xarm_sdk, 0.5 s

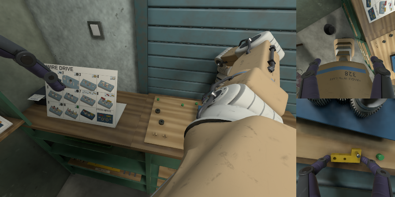R 72 -769 27, 0 0 -100, 87 50 0, 78, tips 0 -47 146, 0 48 147. L 280 -46 437, 0 0 -100, 0 -100 0, 126, tips 0 75 146, 0 -74 147. Base. Head -54 40. Camera 67 -74 543, 44 -62 -65, -81 -58 0
right.set_servo_cartesian([71.6, -768.9, 27.0, -179.8, -0.1, 120.1])
right.set_gripper_position(528)
right.move_thumb(0.0, -47.5, 146.3)
right.move_index(0.0, 47.5, 146.6)
left.set_servo_cartesian([279.8, -45.9, 437.4, -179.9, 0.1, 0.0])
left.set_gripper_position(850)
left.move_thumb(0.0, 74.6, 146.0)
left.move_index(0.0, -74.0, 146.6)
base.move(0.0, 0.0, 0.0)
head.move(-54.3, 40.1)

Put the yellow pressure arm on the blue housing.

right.set_servo_cartesian([71.7, -769.2, 26.2, -179.8, 0.0, 120.1])
right.set_gripper_position(373)
right.move_thumb(0.0, -29.0, 144.3)
right.move_index(0.0, 17.9, 142.7)
left.set_servo_cartesian([280.0, -46.3, 437.3, -179.9, 0.1, 0.0])
base.move(0.1, 0.0, 0.0)
